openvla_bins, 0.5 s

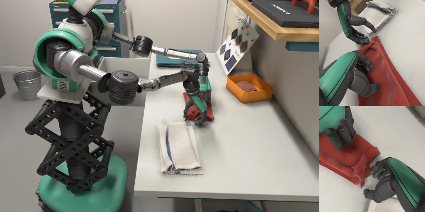R 145 54 1276, -39 76 51, 91 39 11, 40, tips 15 19 124, 21 74 125, 4 74 125, -12 75 122, -28 77 109. L 195 -15 1411, -2 87 49, 2 -49 87, 39, tips 16 -21 124, 21 -75 125, 4 -75 126, -12 -76 122, -27 -78 109. Base. Camera 1520, 2 -86 -51

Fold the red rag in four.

116 127 129 128 128 128 111 128 128 128 128 128 128 128 128 128 128 128 128 128 128 128 142 124 136 128 128 128 120 127 130 128 128 128 128 128 128 128 128 128 128 128 128 128 128 128 128
